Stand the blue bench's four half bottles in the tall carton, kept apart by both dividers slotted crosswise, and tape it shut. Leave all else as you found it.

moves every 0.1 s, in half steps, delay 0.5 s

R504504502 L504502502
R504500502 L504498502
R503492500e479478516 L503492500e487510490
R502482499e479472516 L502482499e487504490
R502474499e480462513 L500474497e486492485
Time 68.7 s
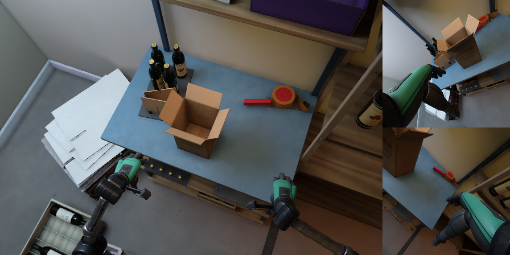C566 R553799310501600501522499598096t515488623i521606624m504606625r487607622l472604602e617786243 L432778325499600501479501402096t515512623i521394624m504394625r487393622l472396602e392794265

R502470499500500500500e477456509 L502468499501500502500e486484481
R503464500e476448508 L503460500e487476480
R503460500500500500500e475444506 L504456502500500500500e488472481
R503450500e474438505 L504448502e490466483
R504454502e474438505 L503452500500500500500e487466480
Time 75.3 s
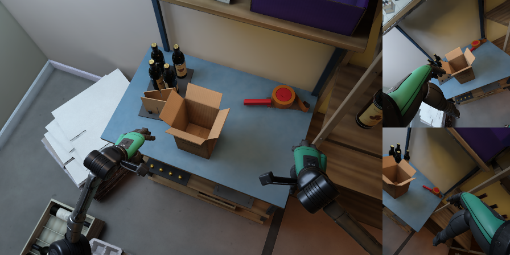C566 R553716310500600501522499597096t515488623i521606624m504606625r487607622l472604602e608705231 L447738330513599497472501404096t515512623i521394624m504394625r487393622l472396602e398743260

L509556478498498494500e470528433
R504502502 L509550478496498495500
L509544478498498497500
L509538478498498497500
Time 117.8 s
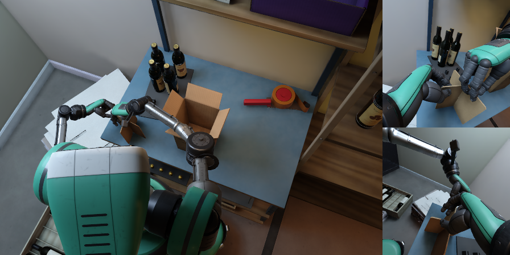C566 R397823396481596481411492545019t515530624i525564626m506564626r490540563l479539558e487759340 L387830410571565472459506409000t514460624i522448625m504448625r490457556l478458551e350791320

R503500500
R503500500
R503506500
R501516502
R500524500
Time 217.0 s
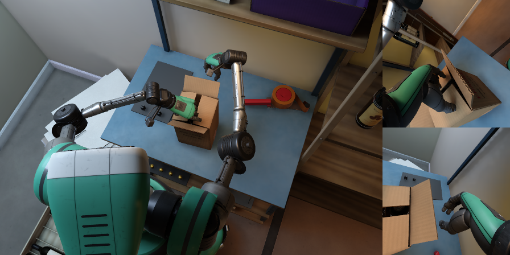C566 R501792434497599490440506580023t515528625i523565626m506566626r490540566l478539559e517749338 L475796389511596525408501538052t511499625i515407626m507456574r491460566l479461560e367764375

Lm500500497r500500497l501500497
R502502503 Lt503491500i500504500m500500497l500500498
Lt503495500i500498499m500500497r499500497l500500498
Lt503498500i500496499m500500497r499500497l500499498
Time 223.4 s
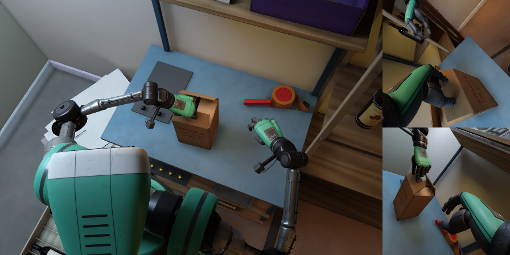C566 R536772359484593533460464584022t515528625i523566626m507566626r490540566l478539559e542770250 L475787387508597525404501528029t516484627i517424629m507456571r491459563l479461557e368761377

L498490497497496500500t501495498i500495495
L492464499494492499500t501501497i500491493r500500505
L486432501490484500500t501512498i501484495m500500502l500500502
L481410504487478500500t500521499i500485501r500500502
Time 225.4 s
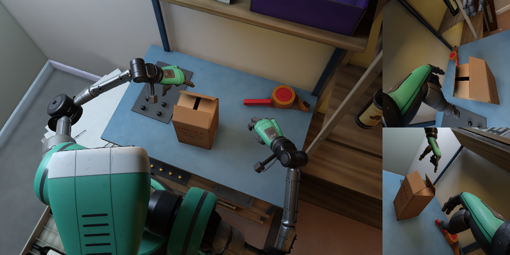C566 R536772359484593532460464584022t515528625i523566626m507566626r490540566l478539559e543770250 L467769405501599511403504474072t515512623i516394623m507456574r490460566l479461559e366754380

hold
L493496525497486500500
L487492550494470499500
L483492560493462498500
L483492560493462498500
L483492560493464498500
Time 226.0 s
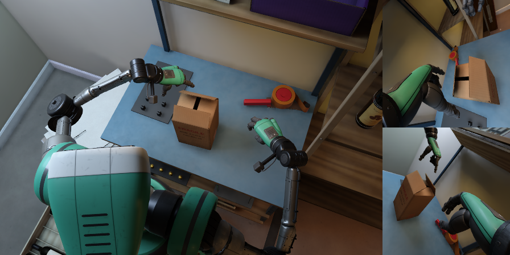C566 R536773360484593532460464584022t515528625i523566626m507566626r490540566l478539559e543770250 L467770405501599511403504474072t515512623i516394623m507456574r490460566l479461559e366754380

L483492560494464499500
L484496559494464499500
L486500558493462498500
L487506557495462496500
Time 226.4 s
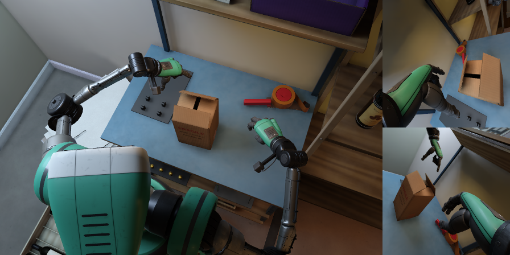C566 R536772360484593532460464584022t515528625i523566626m507566626r490540566l478539559e543770250 L464768415501600508411504455072t515512623i516394623m507456574r490460566l479461559e366753380

L487510557496464495500
L489514553498464494500
L491518552498464494500
L491522549498462494500
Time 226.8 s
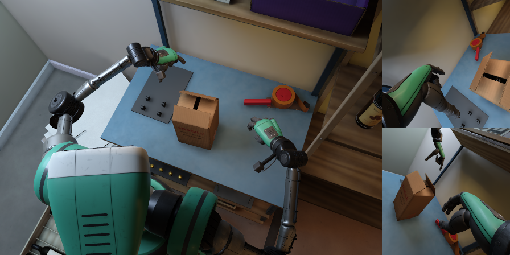C566 R536772360484593532460464584022t515528625i523566626m507566626r490540566l478539559e543770250 L461767427501600503425502433072t515512623i516394623m507456574r490460566l479461559e368751381

L491522549500464493500
L493524548500464493500
L493524548500464493500
L493524548500462493500
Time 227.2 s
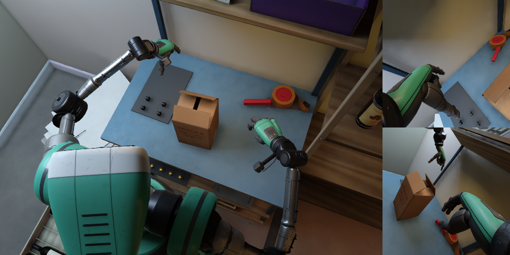C566 R536773360484593532460464584022t515528625i523566626m507566626r490540566l478539559e543770250 L458770439504600500446502416072t515512623i516394623m507456574r490460566l479461559e371751382

L493522548501462494500
L493522548501464494500
L492522546500464493500
L492524546500462493500e532492503
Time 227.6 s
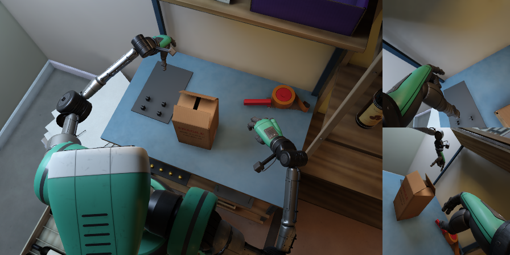C566 R536772360484593532460464584022t515528625i523566626m507566626r490540566l478539559e543770250 L457775449509600500470503405072t515512623i516394623m507456574r490460566l479461559e374753382

L493522548500464493500
L493522548500464493500
L493522545498466494500
L496516535499474496500
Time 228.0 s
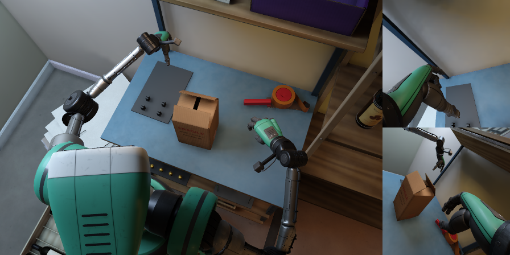C566 R536773360484593532460464584022t515528625i523566626m507566626r490540566l478539559e543770250 L456780459514599502496503400072t515512623i516394623m507456574r490460566l479461559e380753383

L498510524500482497500
L498506511
hold
L497500500
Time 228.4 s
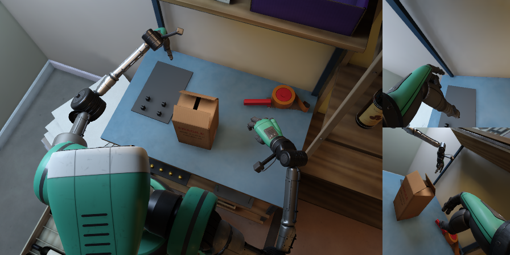C566 R536773360484593532460464584022t515528625i523566626m507566626r490540566l478539559e542770250 L454785469518598505522501403072t515512623i516394623m507456574r490460566l479461559e388751383

hold
hold
hold
hold
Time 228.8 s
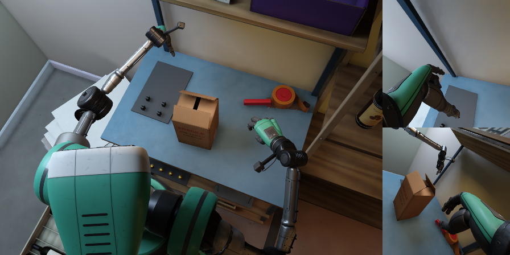C566 R536773360484593532460464584022t515528625i523566626m507566626r490540566l478539559e542770250 L454787474520598507533500406072t515512623i516394623m507456574r490460566l479461559e395749383

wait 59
Lm500500501
Li501500500m499499512r500500503l501500501
Li503500501m498490532r499499525l501502514
Li505500501m498461546r496473551l499490538
Lm498441536r497445550l493458546
Lm500450516r499442527l492438528
Lm500477502r501464505l495450505
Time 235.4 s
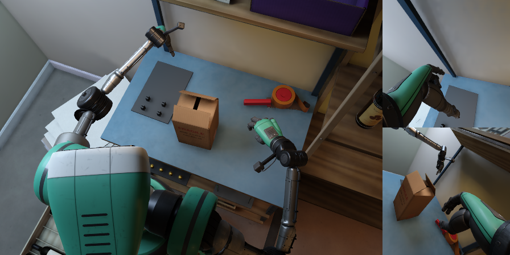C566 R536773360484593532460464584022t515528625i523566626m507566626r490540566l478539559e542770250 L454787474519598507533500406072t515512623i516394623m507456574r490460566l479461559e394749383

Lm500491500r500482498l499474493
Lr500491499l500490495
Lm500497500l500495497
Le506512495
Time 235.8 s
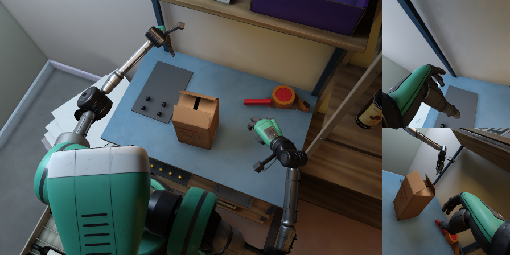C566 R536773360484593532460464584022t515528625i523566626m507566626r490540566l478539559e542770250 L454787474519598507533500406090t515512623i520394624m504421623r487435618l477450600e394749383

Le517524490
L502500499e522528486
Le524524485
Le525524484
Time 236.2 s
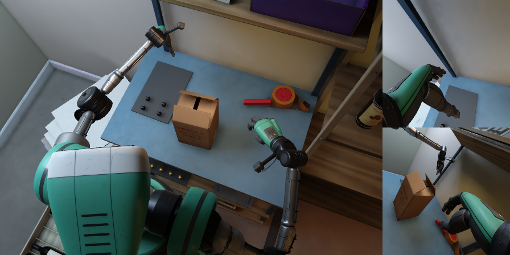C566 R536773360484593532460464584022t515528625i523566626m507566626r490540566l478539559e542770250 L454787474519598507533500406096t515512623i521394624m504394626r487395622l472400604e394749383

Le528522484
Le528518484
L500500500
hold
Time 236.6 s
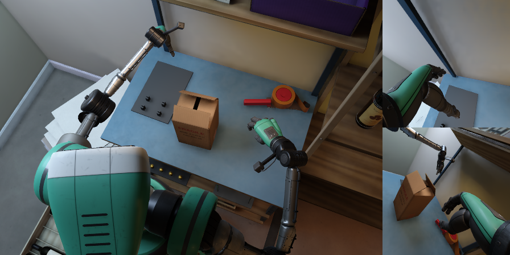C566 R536773360484593532460464584022t515528625i523566626m507566626r490540566l478539559e543770250 L454786474520598507533500406096t515512623i521394624m504394625r488393622l473398604e397753382

hold
hold
L500500500
hold
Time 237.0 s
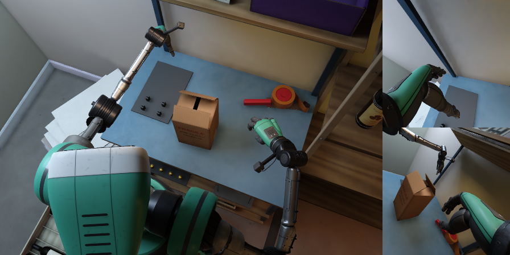C566 R536773360484593532460464584022t515528625i523566626m507566626r490540566l478539559e543770250 L454786474520598507533500406096t515512623i521394624m504394625r488393622l473398604e403757379

B500495498
B500487494
R503500498 B500478490
B499471488
B498464485
B498459482
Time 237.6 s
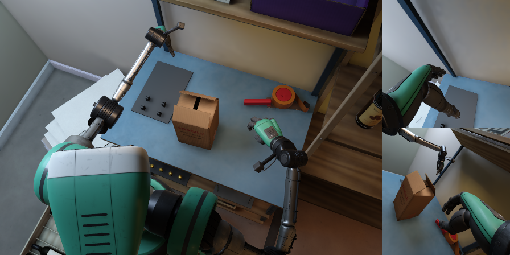C566 R536773360484593532460464584022t515528625i523566626m507566626r490540566l478539559e543770250 L454787474519598507533500406096t515512623i521394624m504394625r488393622l473398604e403758378

B498454480
B498450479
B498447478
B498446477
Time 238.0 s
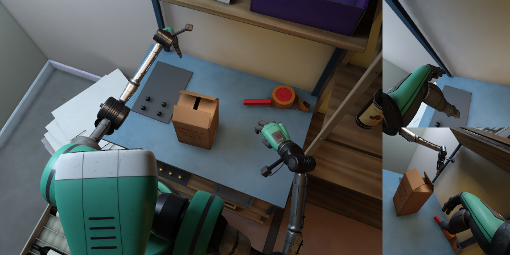C566 R544772355485593532462464585022t515528625i523566626m507566626r490540566l478539559e549770244 L465787471520598506531500405096t515512623i521394624m504394625r488393622l473398604e413758376

B497445476
B497446476
B498448477
B498451479
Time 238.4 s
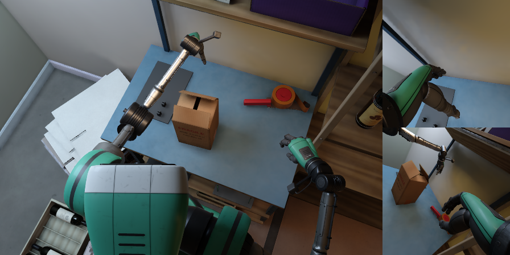C566 R565772340487593533467464587022t515528625i523566626m507566626r490540566l478539559e563770230 L492787461520598505525500403096t515512623i521394624m504394625r488393622l473398604e435758369

B498455481
B498461483
B499467486
B499474489
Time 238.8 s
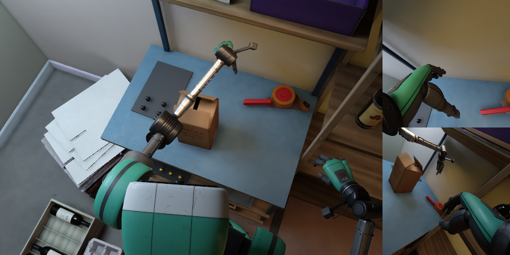C566 R589773322489593534473464589022t515528625i523566626m507566626r490540566l478539559e579770212 L525787447520598504519500402096t515512623i521394624m504394625r488393622l473398604e461758360

B499481492
B500488494
hold
hold
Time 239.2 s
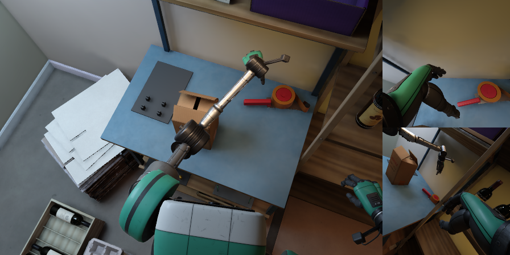C566 R608773305491593535478464591022t515528625i523566626m507566626r490540566l478539559e592770196 L551786433520598503513501401096t515512623i521394624m504394625r488393622l473398604e482758351

hold
hold
hold
hold
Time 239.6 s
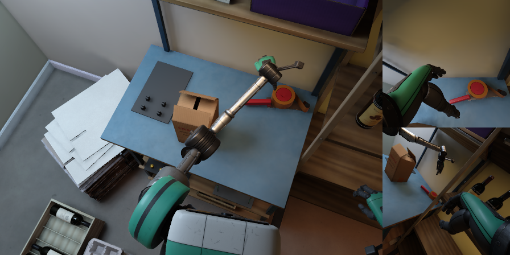C566 R613772298492593535480464591022t515528625i523566626m507566626r490540566l478539559e596770190 L560786427521598503511501401096t515512623i521394624m504394625r488393622l473398604e491758346

hold
hold
hold
hold
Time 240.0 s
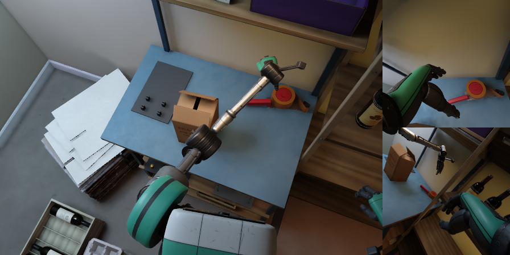C566 R616772297492593535480464591022t515528625i523566626m507566626r490540566l478539559e597770189 L562786427521598503510501401096t515512623i521394624m504394625r488393622l473398604e493756346

hold
R501506502 L502506503
R501514502e496518501 L502514503e486526501
R503526500e494534505 L504528502e490542500
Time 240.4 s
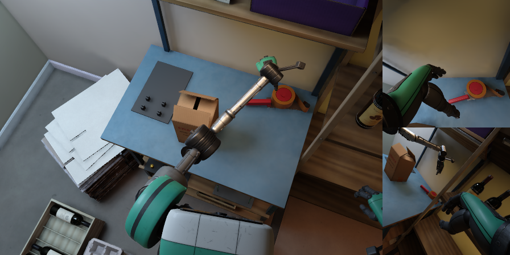C566 R615772297492593535480464591022t515528625i523566626m507566626r490540566l478539559e598770189 L561786427521598503510500401096t515512623i521394624m504394625r488393622l473398604e494756346

R506540501e495550506 L507542502e492558499
R508548501e495554506 L508548504e490564500
R507558502e492558503 L505558504e490570500
R504554502e492554503 L504556502e490568500
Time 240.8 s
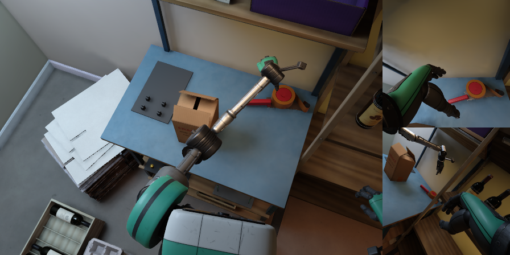C566 R615772297492593535480464591022t515528625i523566626m507566626r490540566l478539559e597770189 L562786427521598503510501401096t515512623i521394624m504394625r488393622l473398604e493756346

R503546500e497548502 L504548502e490562503
R503542500e498546501 L505542504e490560503
R506544501e498548501 L505546504e490562503
R506544501e500546503 L506544501e491562504
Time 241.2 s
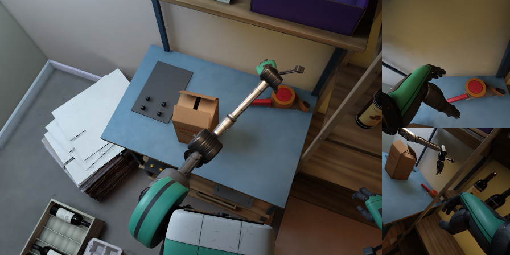C566 R615780297492593535480464591022t515528625i523566626m507566626r490540566l478539559e596779191 L562794427521598503510500401096t515512623i521394624m504394625r488393622l473398604e494764345

R506544501e500546503 L506544501e490562503
R503544500498500501500e500546503 L504544502e492560503
R503544500e497546502 L504546502498500501500e492560503
R504544502e497546502 L505544504e492560503
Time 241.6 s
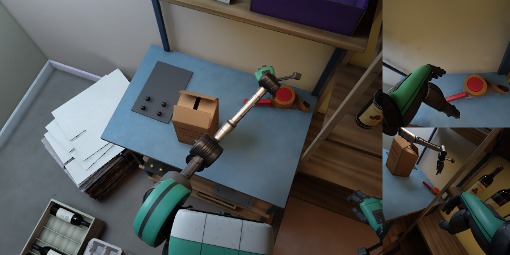C566 R615790297492593535480464591022t515528625i523566626m507566626r490540566l478539559e595790192 L562804427521598503510500401096t515512623i521394624m504394625r488393622l473398604e495776345

R506546501e497548502 L507544502e491564504
R506546501e497550502 L506546501e491568504
R504546499e497550502 L504546502e492568503
R503544500e497550502 L504544502e494568502
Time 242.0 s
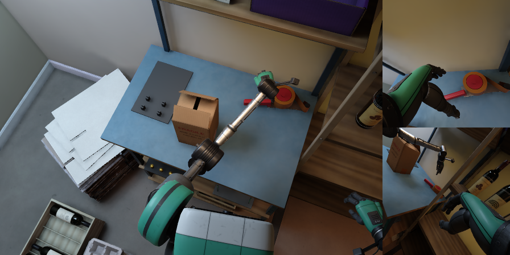C566 R615799297492593535480464591022t515528625i523566626m507566626r490540566l478539559e595800193 L562813427521598502510500401096t515512623i521394624m504394625r488393622l473398604e496787345

R503544500e495550504 L504542502e494568502
R504540502e496550505 L506540501e496566501
R503530500e502546506 L504528502e498562504
R503518500502500499500e501530504 L504514502503500500500e497544500
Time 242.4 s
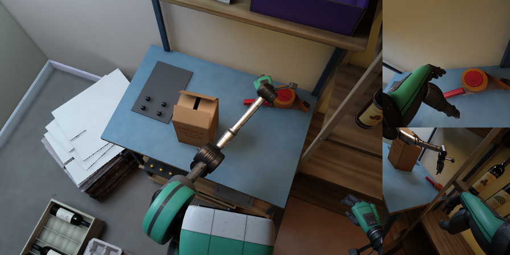C566 R616807297492593535481464591022t515528625i523566626m507566626r490540566l478539559e594810194 L562822427520598502510500401096t515512623i521394624m504394625r488393622l473398604e496798345

R504506499e498512501 L503504500e493522498
Re497500500 Le490506497
hold
hold
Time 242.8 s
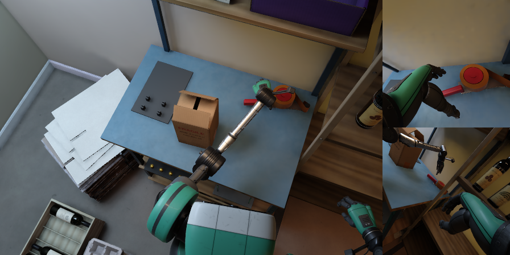C566 R615816297492593535481464591022t515528625i523566626m507566626r490540566l478539559e594821195 L562830427520598502511500401096t515512623i521394624m504394625r488393622l473398604e498811346

R504508502
hold
hold
hold
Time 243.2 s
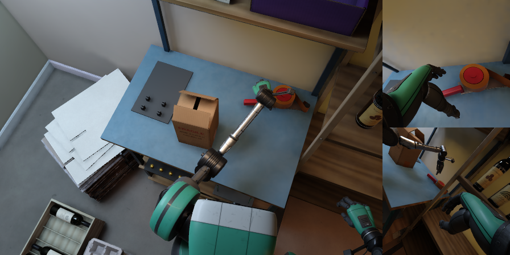C566 R616817297492593536480464591022t515528625i523566626m507566626r490540566l478539559e594825196 L562831427521598503511501401096t515512623i521394624m504394625r488393622l473398604e499815346

hold
hold
hold
hold
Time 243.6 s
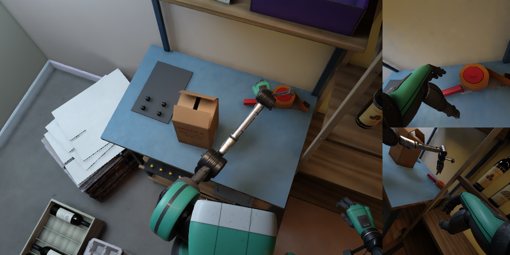C566 R615817297492593535480464591022t515528625i523566626m507566626r490540566l478539559e594825196 L562831427520598503511501401096t515512623i521394624m504394625r488393622l473398604e499815345

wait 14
L510520510t500493501i500506501m500502500r500502500l500503502e486502508
L514538519497500500500t500488501i500511501m500508500r500508500l500507504e482496516
L516550525t500485501i500514501m500512500r500511500l500510505e478490521
L519554526t500487500i500512500m500512500r500510499l500510504e483490518
L516554521t500487500i500512500m500512500r500510499l500511502
L512550516t500487500i500511500m500512500r500511500l500512501
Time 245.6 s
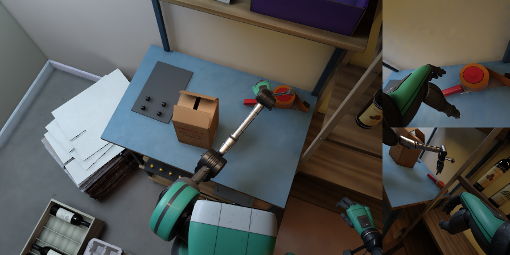C566 R615817297492593535480464591022t515528625i523566626m507566626r490540566l478539559e594825196 L562831427520598503511501401096t515512623i521395624m504394625r488393622l473398604e499815345

L511544512t500492500i500510500m500512500r500513500l500504500
L509540508t500495500i500505500m500510500r500512500l500503500
L506538505500500500500i500503500m500505500r500505500l500502500
L504538505t500498500i500502500m500501500r500503500
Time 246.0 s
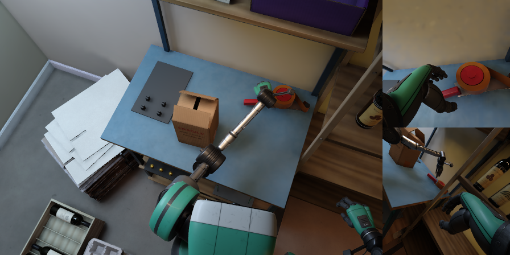C566 R615817297492593535480464591022t515528625i523566626m507566626r490540566l478539559e594825196 L565841432520598502510500401071t515495624i521411625m504407625r488406622l473410609e498812349

L505536504t500488498i500508499m500502499
L505532504t500498500i500502500m500501500
L504522502t500502500i500498500m500501500
hold
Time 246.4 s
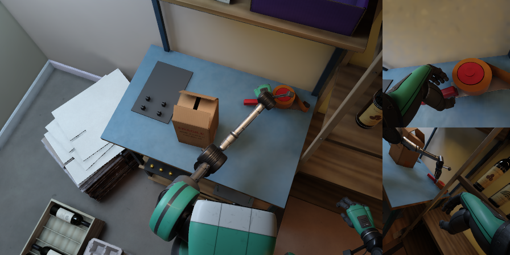C566 R615817297492593535480464591022t515528625i523566626m507566626r490540566l478539559e594825196 L566850434521598502510500401048t515484624i521422625m504421625r488421621l473419610e499810349

hold
hold
hold
hold
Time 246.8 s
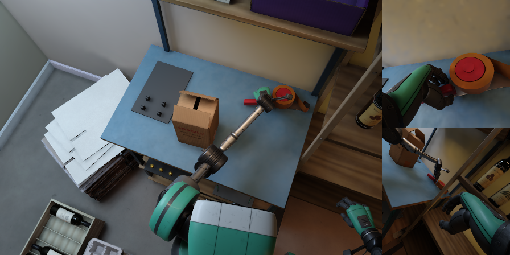C566 R615817297492593535480464591022t515528625i523566626m507566626r490540566l478539559e594825196 L566856434521598502510500401039t515479624i521427625m504423625r488422621l473421610e500811348

L507504502
L510506503
L510506503
L507506502
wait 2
Lt500498500i500502500m500502500r500502500
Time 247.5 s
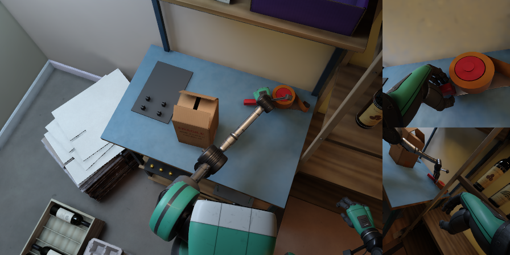C566 R615817297492593535480464591022t515528625i523566626m507566626r490540566l478539559e594825196 L566856434521598502510500401045t515483624i521423625m504423625r488422621l473421610e500811348

Lt500496500i500505500m500505500r500505500l500503500
hold
Lt500496500i500505500m500505500r500505500l500504500
Li500505500m500505500r500505500l500504500
Lt500497500i500505500m500505500r500505500l500504500
Lt500497500i500505500m500505500r500505500l500504500
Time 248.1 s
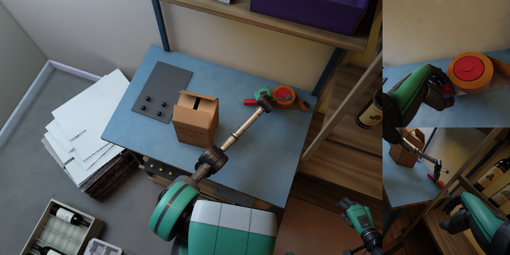C566 R615817297492593535480464591022t515528625i523566626m507566626r490540566l478539559e594825196 L567857434521598502510500401044t515482624i521424625m504423625r488423621l473421610e500810348

Lt500497500i500505500m500505500r500505500l500504500
Lt500497500i500505500m500505500r500505500l500505500
Lt500497500i500505500m500505500r500505500l500505500
Lt500501500i500505500m500505500r499500500l500506500
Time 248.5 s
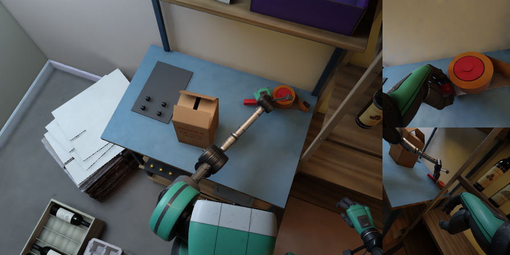C566 R615817297492593535480464591022t515528625i523566626m507566626r490540566l478539559e594825196 L567857434521598502510500401033t515478624i521430625m504430625r488429621l472425610e500810348

Li500505500m500505500l500506500
Li500505500m500500499l500506500
Li500506500m500499500r500499500l500506500
Lt500498500i500501500m500501500r501500500l501502500
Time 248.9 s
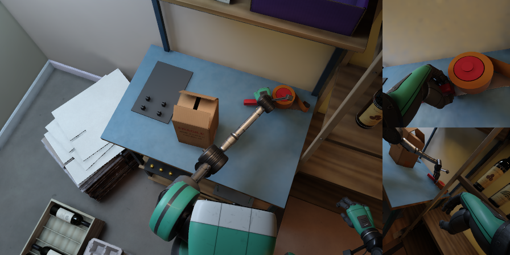C566 R615817297492593535480464591022t515528625i523566626m507566626r490540566l478539559e594825196 L567857434521598502510500401023t515475624i521437625m504436625r488435622l472431610e500810348

Lt500484497i500506497m500505499r501502499l501502499
Lt502470491i499512494m500509497r500504499l501503499
Lt503462485i499518492m500510496r500504499l500503499
Li499518492r500503499
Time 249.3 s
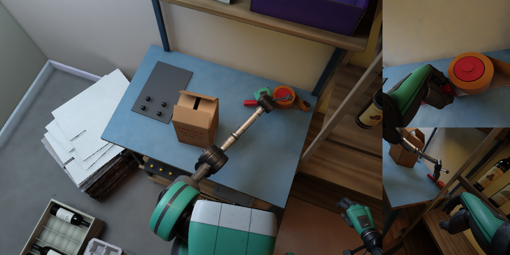C566 R615817297492593535480464591022t515528625i523566626m507566626r490540566l478539559e594825196 L567857434521598502510500401021t516477624i521442626m504440625r487435622l472438610e500810348

Lt503463485i499520491m501511495r500503499l501503499
hold
hold
Li503521491r500501500
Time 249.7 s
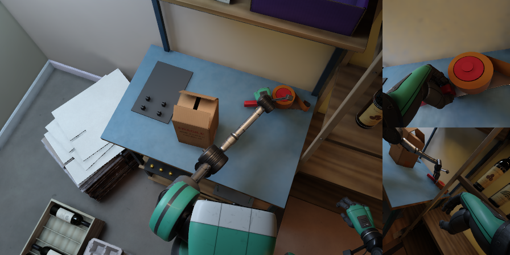C566 R615817297492593535480464591022t515528625i523566626m507566626r490540566l478539559e594825196 L567857434521598502510500401018t516475624i521444625m504442625r488437621l472439609e500810348

L504502502
L507486502
L512466503
L514450502
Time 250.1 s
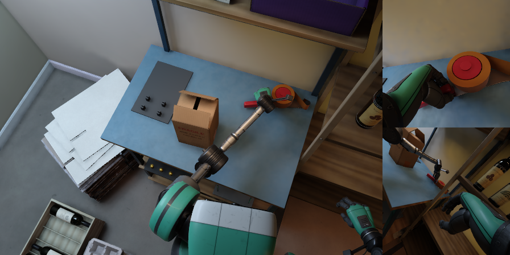C566 R615817297492593535480464591022t515528625i523566626m507566626r490540566l478539559e594825196 L567857434521598502510500400016t515474624i517443625m504442625r487440620l471441609e500811348

L514444502i499523490r500501500l499500500
L514440502
L520438503
L523442501t500467486i500525488r500502500l500501500
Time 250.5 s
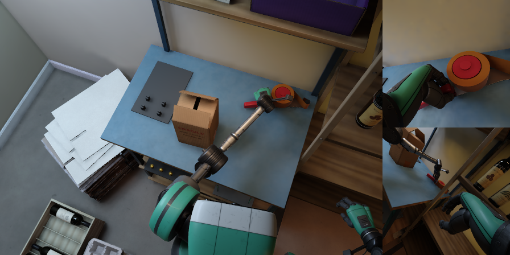C566 R615817297492593535480464591022t515528625i523566626m507566626r490540566l478539559e594825196 L566856434521598502510500401016t516474624i521443626m504442625r487441620l472441609e500811348

L526444501
L527446503500500497500
L525444504t499466486r501503499
L519432498
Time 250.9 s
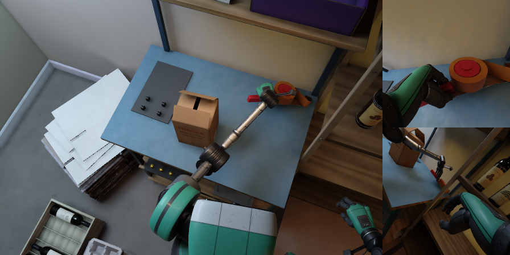C566 R615817297492593535480464591022t515528625i523566626m507566626r490540566l478539559e594825196 L568845434520598502510500401015t518472624i520441627m504442625r487441620l472441609e502807349

L513420490
L505422474
L498430457
L493448458
